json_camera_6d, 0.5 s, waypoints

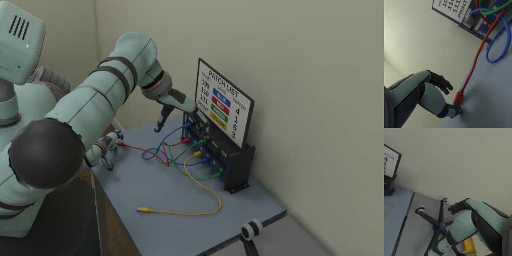R -25 6 839, -8 79 61, 100 9 1, 81, tips 13 -10 103, 18 89 104, 3 90 105. L -302 59 1559, 13 19 97, -40 91 -13, 34, tips 13 -14 105, 20 -61 106, 5 -60 105. Base. Camera 1824, 8 -79 -61
{"right": {"position": [-0.025, 0.006, 0.839], "rotation": [0.044, -0.606, 0.794, 0.996, 0.090, 0.014], "gripper": 0.081, "thumb": [0.013, -0.010, 0.103], "index": [0.018, 0.089, 0.104], "middle": [0.003, 0.090, 0.105]}, "left": {"position": [-0.302, 0.059, 1.559], "rotation": [0.909, 0.370, -0.192, -0.397, 0.908, -0.130], "gripper": 0.034, "thumb": [0.013, -0.014, 0.105], "index": [0.020, -0.061, 0.106], "middle": [0.005, -0.060, 0.105]}, "base": [0.000, 0.000, 0.000]}

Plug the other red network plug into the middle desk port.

{"right": {"position": [-0.025, 0.005, 0.839], "rotation": [0.044, -0.604, 0.796, 0.996, 0.088, 0.012], "gripper": 0.081, "thumb": [0.013, -0.010, 0.103], "index": [0.018, 0.089, 0.104], "middle": [0.003, 0.090, 0.105]}, "left": {"position": [-0.301, 0.047, 1.553], "rotation": [0.891, 0.410, -0.194, -0.452, 0.776, -0.439], "gripper": 0.031, "thumb": [0.012, -0.017, 0.105], "index": [0.020, -0.061, 0.106], "middle": [0.005, -0.060, 0.105]}, "base": [0.000, 0.000, 0.000]}
